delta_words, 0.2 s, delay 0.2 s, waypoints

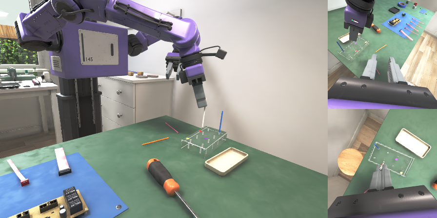R 128 137 550, 33 94 -3, -10 0 -100, 3. L 39 70 703, -21 56 -80, -97 0 25, 30. Camera 267, 1 29 96, 100 -5 0

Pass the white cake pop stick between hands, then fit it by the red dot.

R right 4 down 18 near 2 tipaway 1 close 2 L near 1 tipaway 0
